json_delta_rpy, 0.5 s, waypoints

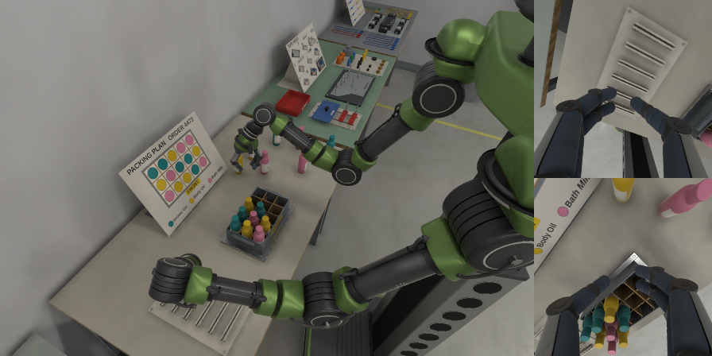R 604 -279 175, -2 -2 -100, -83 -56 3, 34, tips 0 -26 145, 12 24 146, -12 25 147. L 639 243 170, 0 0 -100, 6 -100 1, 19, tips 0 19 145, 12 -17 147, -12 -18 147. Base. Camera 411 588 1018, 9 -70 -71, -98 -17 4

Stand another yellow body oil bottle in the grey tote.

{"right": {"position": {"x": 72.6, "y": -133.3, "z": -18.0}, "rotation": {"roll": 0.6, "pitch": -1.1, "yaw": 0.4}, "thumb": {"thumb_x": 0.0, "thumb_y": -0.1, "thumb_z": 0.0}, "index": {"index_x": 0.0, "index_y": -0.2, "index_z": -0.1}, "middle": {"middle_x": 0.0, "middle_y": 0.1, "middle_z": 0.0}}, "left": {"position": {"x": 0.2, "y": -0.6, "z": 0.0}, "thumb": {"thumb_x": 0.0, "thumb_y": -0.2, "thumb_z": 0.0}, "index": {"index_x": 0.0, "index_y": -0.1, "index_z": -0.1}, "middle": {"middle_x": 0.0, "middle_y": 0.8, "middle_z": 0.0}}, "base": {"forward": -0.1, "left": -0.1, "turn_left": 0.0}}
